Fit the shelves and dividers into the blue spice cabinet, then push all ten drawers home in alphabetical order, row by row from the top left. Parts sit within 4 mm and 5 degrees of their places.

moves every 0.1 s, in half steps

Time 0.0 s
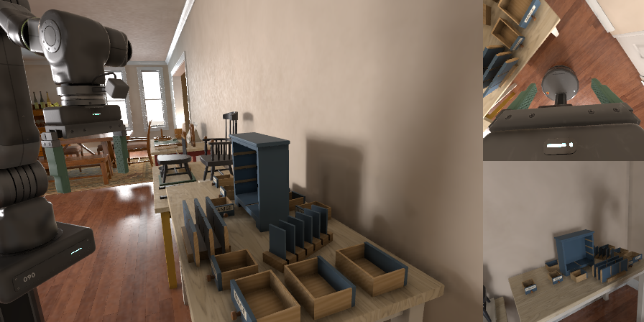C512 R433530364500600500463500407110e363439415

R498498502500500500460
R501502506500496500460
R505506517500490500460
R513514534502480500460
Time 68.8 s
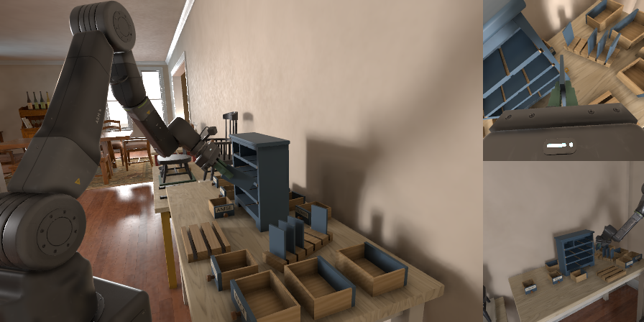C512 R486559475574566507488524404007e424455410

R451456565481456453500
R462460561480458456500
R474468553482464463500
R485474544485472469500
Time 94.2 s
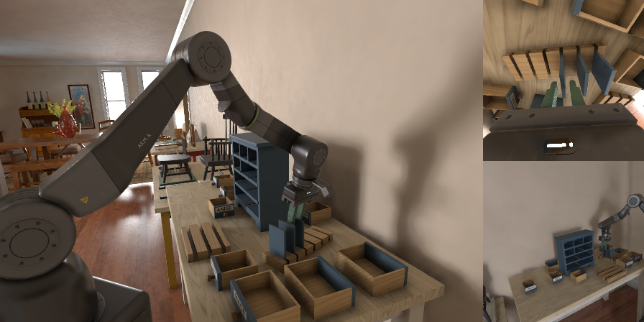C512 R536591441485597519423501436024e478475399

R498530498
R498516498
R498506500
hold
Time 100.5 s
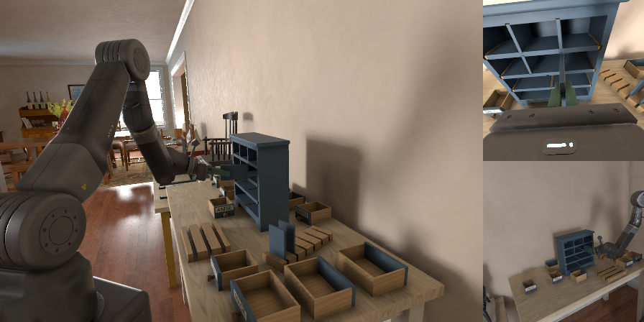C512 R484564495589534531533499405007e426469426

R510494502
R512496502
R512498502
R508500499
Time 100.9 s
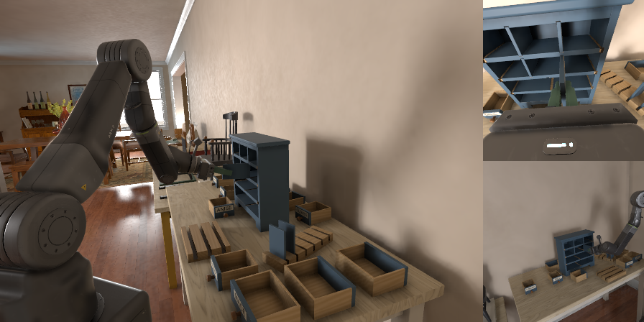C512 R486563496589533531533499405007e427470426

hold
hold
R508504499503502496500
R516508502504502490500
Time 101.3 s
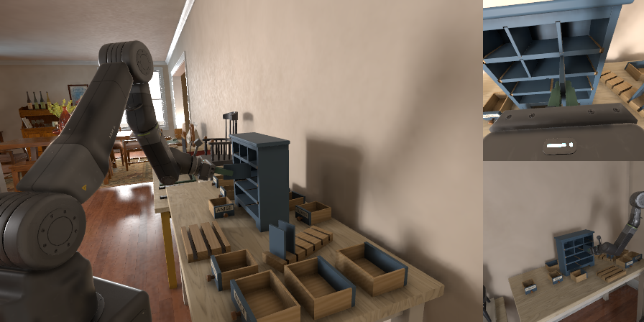C512 R487564496590530531532500405008e428471427

R523510506504500488500
R533508507504500490500
R545504511
R554502515
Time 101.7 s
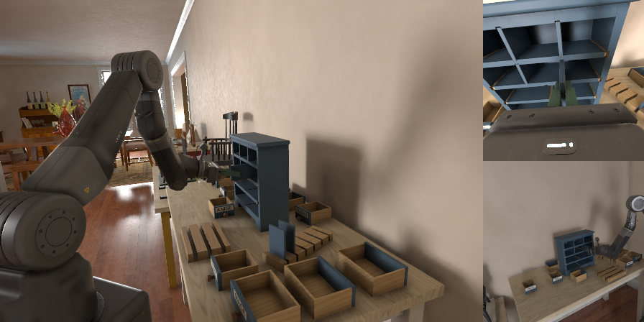C512 R495565499592524531532500405008e433476430

R558500517
R560502517
R556502515
R551502512
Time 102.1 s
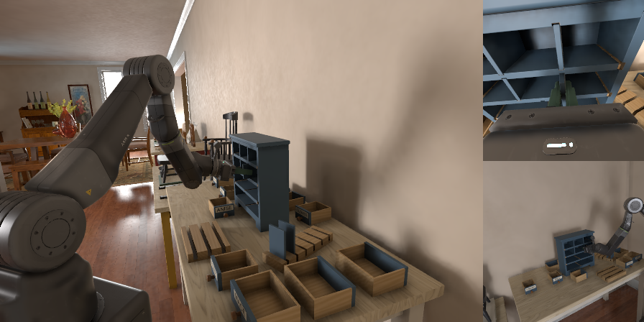C512 R507565503592524531532500405007e440479431

R537502510
R523502506500500500500
R512502500
hold
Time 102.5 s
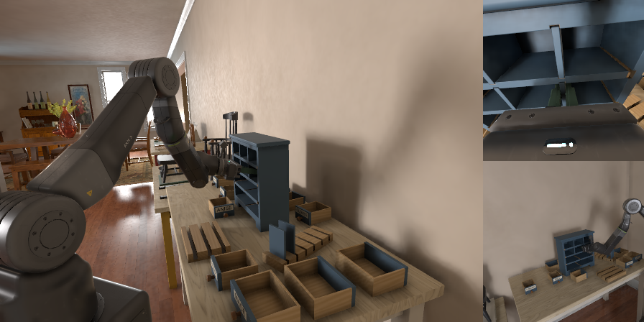C512 R511565504592524531532500405008e443480431

hold
R503502496500500500517
R499500496
R491500493
R478500488
R456498485
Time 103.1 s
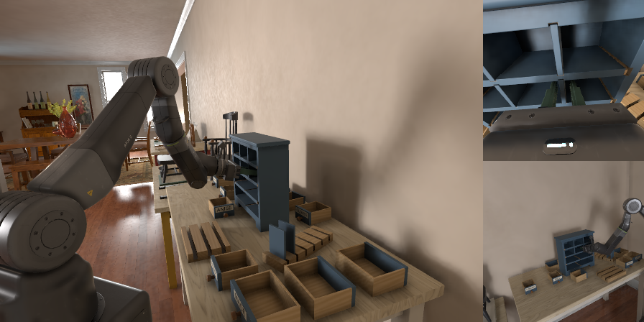C512 R509565503592525531532500405025e442479430

R442496481
R447498474501504504500
R464502468502508510500
R484508457507516519500
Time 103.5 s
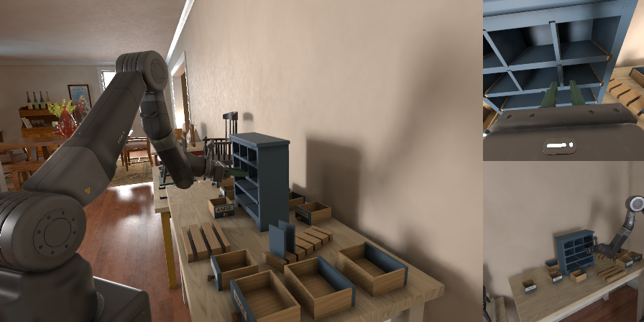C512 R498565498592527529530501405025e435475429

R499510443511524530500
R509514427514534541500
R517516416515542547500
R522518410517546549500
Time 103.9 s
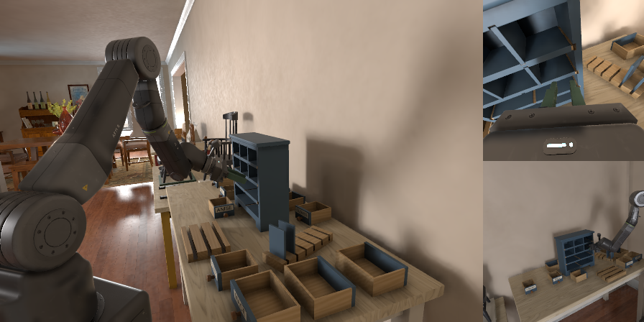C512 R500568484586550512504516401025e433468423

R524516409517546549500
R530516410516546551500
R534516410516544551500
R540514411518542553500
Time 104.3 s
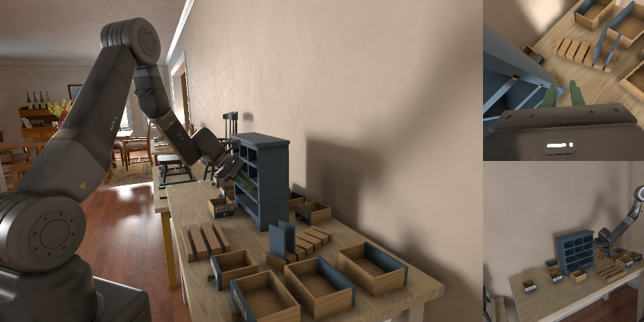C512 R506572465563578495465522409025e438461414

R546512412520542554500
R550510415522538556500
R549508419523534558500
R548508425526528557500
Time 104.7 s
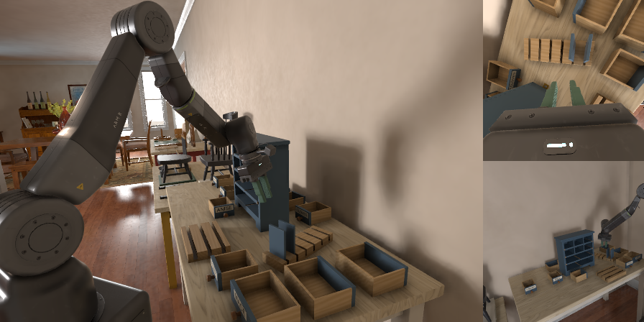C512 R517574447525597496434514426025e450458403

R547508432526520555500
R541508446527512547500
R533510459525508536500
R521520471516504525500
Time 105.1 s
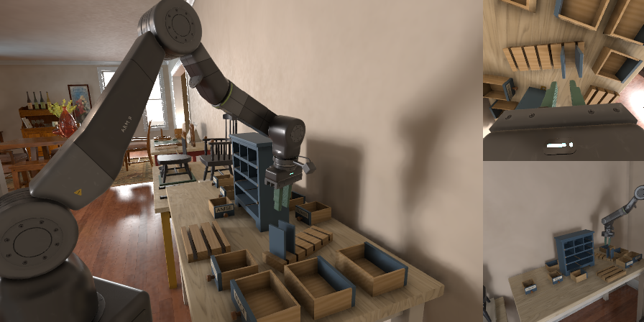C512 R526577436491599514424502435025e466462394

R513528482510502516500
R503528492
R498520498
R496510499
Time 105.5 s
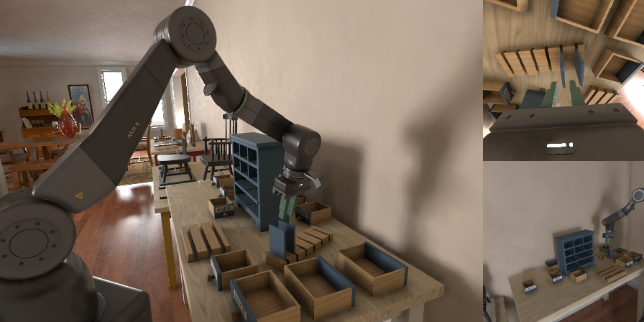C512 R529582433484597519423500436025e471466393

hold
hold
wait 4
R496498499
hold
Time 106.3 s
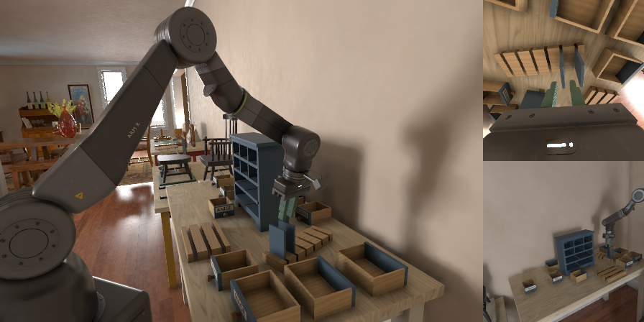C512 R528583433484597518423500436025e472466394

hold
hold
R498504500
R498512500
R498526500
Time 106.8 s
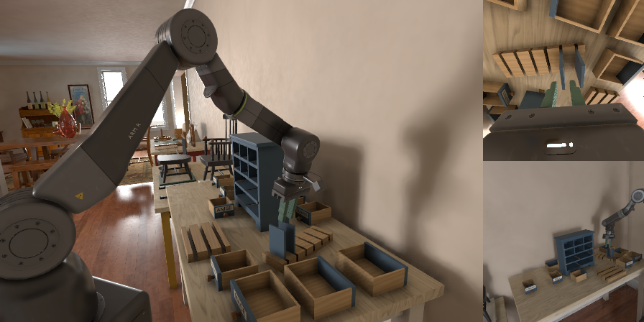C512 R528584434484597518423500436025e472467394

R498536500502502498500
R498542500
R498540498
R498530498
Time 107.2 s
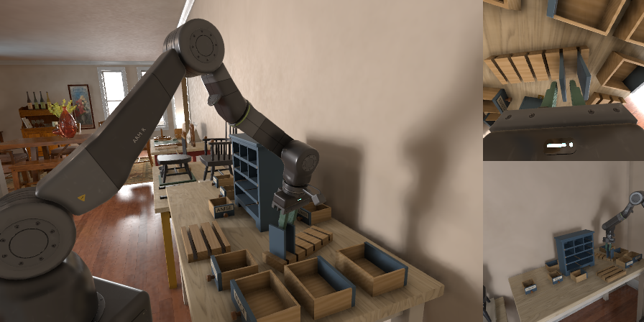C512 R528593434485597519422501437025e475470396

R498518498
hold
hold
R498498500500500500476
hold
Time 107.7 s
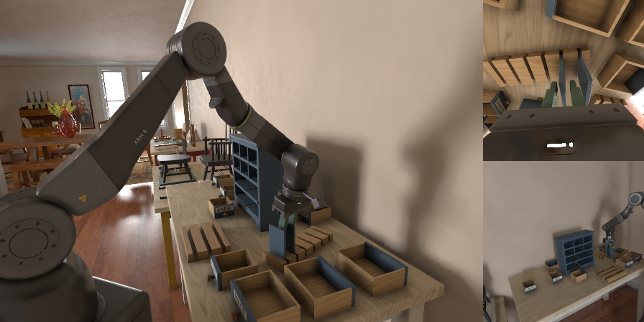C512 R528595434485597519422501437025e476472397

hold
hold
hold
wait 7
R498486498
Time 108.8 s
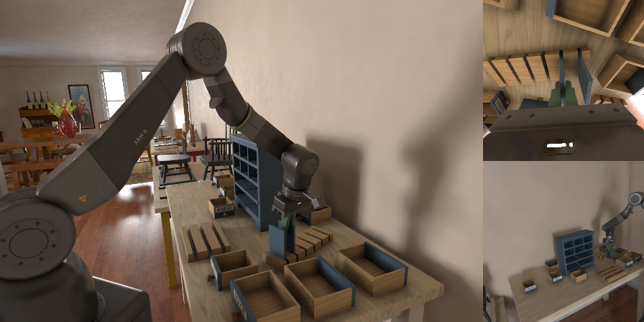C512 R528595434485597519423501437007e476472397

R498472498
R498454498
R496442499
R489452506497498495500
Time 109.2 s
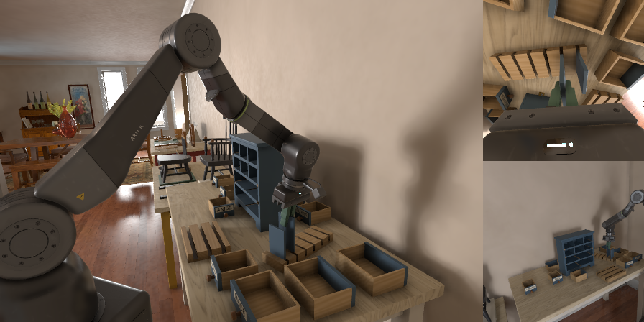C512 R528586434485597519423501437007e473467394

R479470515491498491500
R461488532483496481500
R442496548474492472500
R423504565470486461500
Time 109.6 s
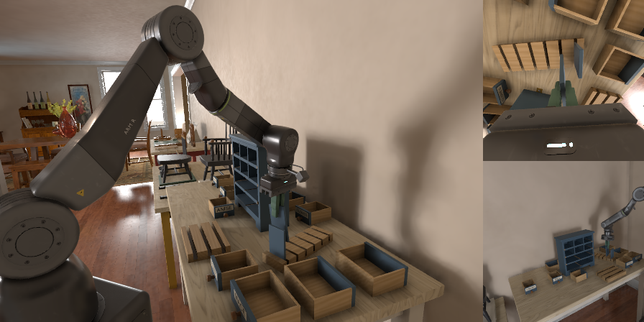C512 R520583440497600507425503434007e462463400

R415508576471480455500
R412510581475474452500
R414510584477470450500
R417506588480466446500
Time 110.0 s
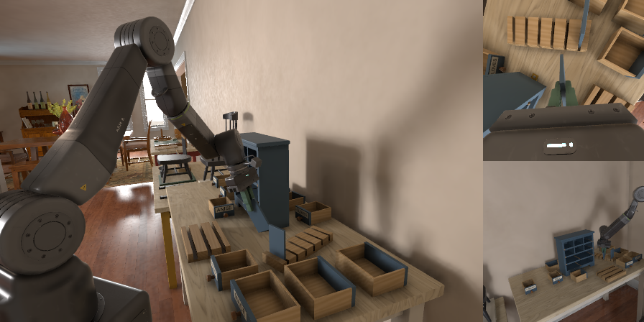C512 R502585457532594490441512420007e443463414

R421504593484462447500
R424500595486456447500
R431496594486452447500
R439492592488450449500
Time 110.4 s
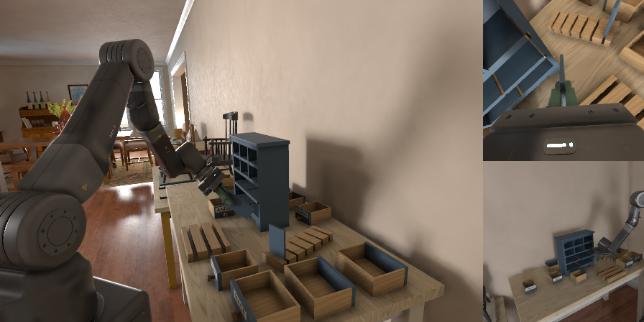C512 R485585478568573496475518405007e427471427

R448492587487450451500
R457490580485450455500
R462488575484454457500
R472486562487462464500
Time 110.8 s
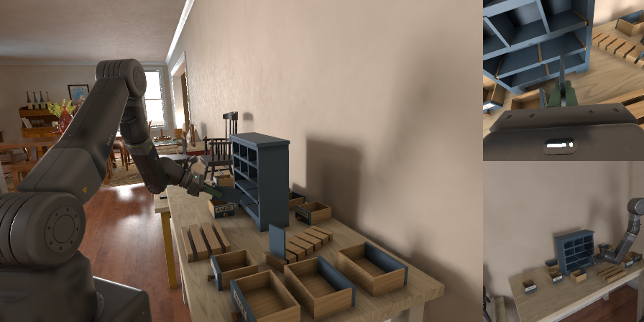C512 R474584496586547518515509402007e419480436

R484488550490470470500
R502488537493478479500
R516490525494486487500
R524490512
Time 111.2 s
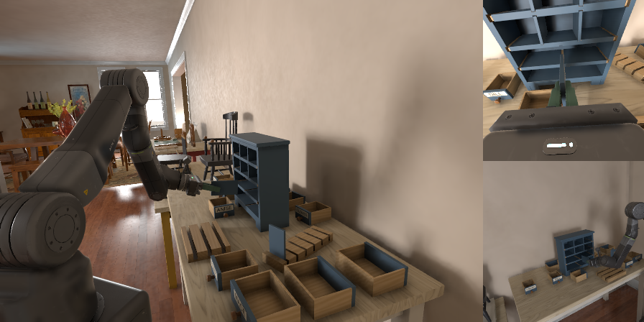C512 R473582505589534531533499406007e420485439

R522494503500500500500
R514496500502502502500
hold
hold
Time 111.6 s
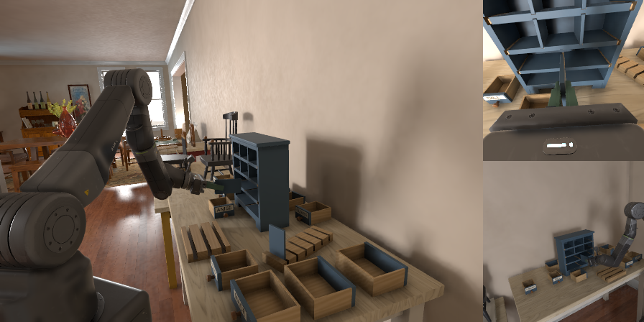C512 R476581506589534530533499405007e422485439

R501498496
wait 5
R503498496
hold
hold
hold
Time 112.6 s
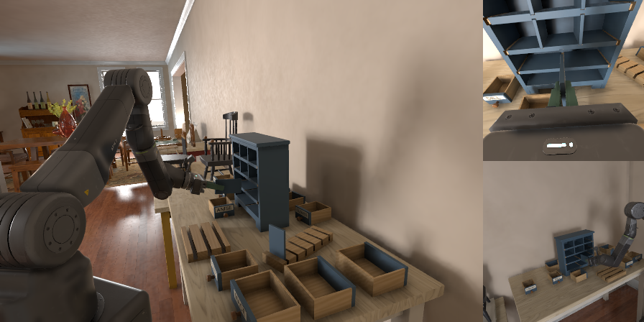C512 R476581505589534530533499405007e422484439

R504500499
R506500499
R508498499
R510496500
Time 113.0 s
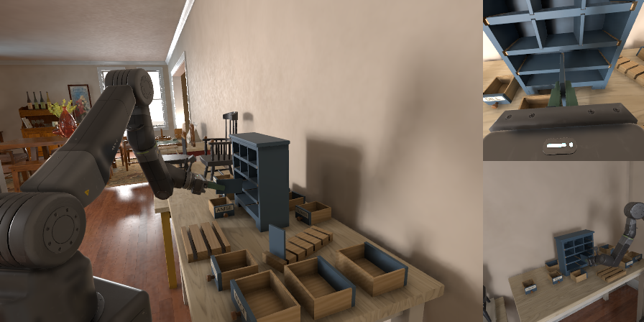C512 R478581506589534530533499405007e423485439

R510496500
R510496502
R510496502
R510496502
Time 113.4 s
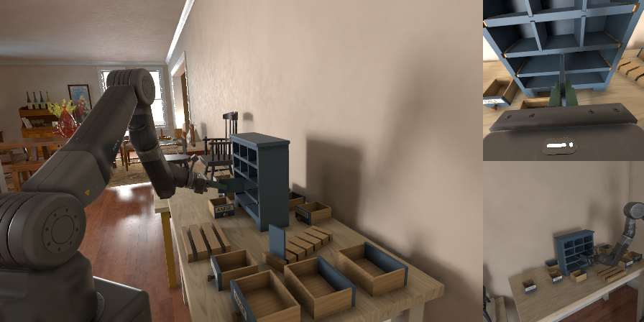C512 R479580506589534530532499405007e424485439

R510494500
R510492500
R512494502
R512496502
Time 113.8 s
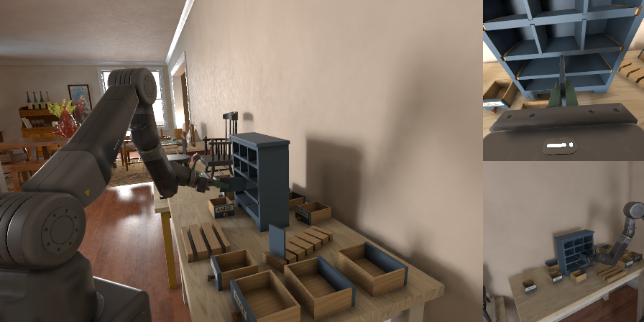C512 R481580507589534530533499405007e425484439

R510500500
hold
hold
R508502499503500494500
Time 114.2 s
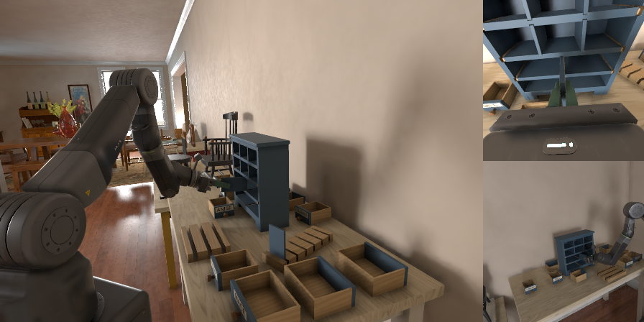C512 R483580508589534531533499406007e426485439

R516508502506500489500
R525510506506502487500
R533508509504502488500
R545504511503500494500
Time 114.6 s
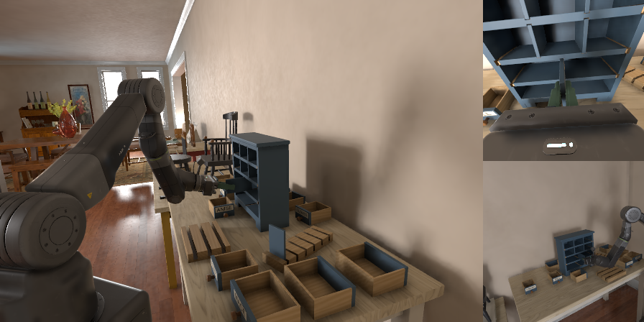C512 R489582510592524531532500405008e429491442

R554500515
R558500515500500500500
R558500517
R554500517
